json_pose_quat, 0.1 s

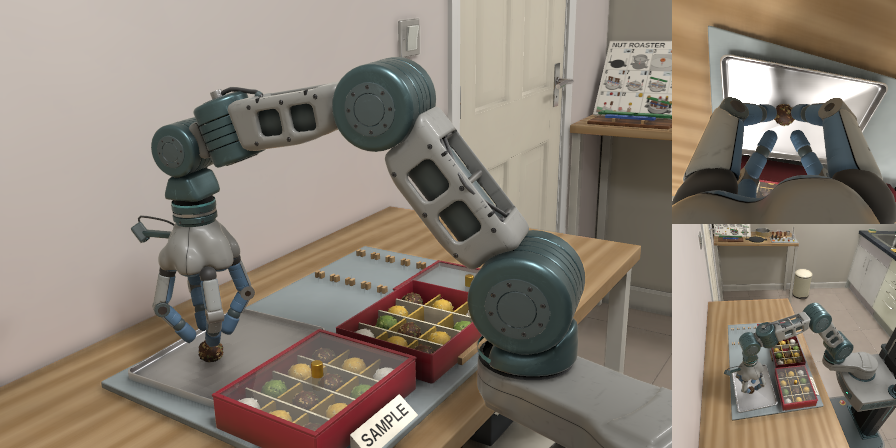R 658 50 67, 0 0 -100, -51 -86 0, 34, tips 0 -27 157, 27 0 158, 0 26 157, -27 0 157. Base. Camera -88 697 520, 59 -75 -30, -80 -60 -5
{"arm": {"position": [0.658, 0.050, 0.067], "rotation": [0.002, 0.964, -0.266, -0.002], "gripper": 0.034, "thumb": [0.000, -0.027, 0.157], "index": [0.027, 0.000, 0.158], "middle": [0.000, 0.026, 0.157], "ring": [-0.027, 0.000, 0.157]}, "base": [0.000, 0.000, 0.000]}

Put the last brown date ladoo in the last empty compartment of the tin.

{"arm": {"position": [0.659, 0.050, 0.051], "rotation": [0.001, 0.964, -0.266, -0.001], "thumb": [0.000, -0.026, 0.157], "index": [0.026, 0.000, 0.158], "middle": [0.000, 0.026, 0.158]}}
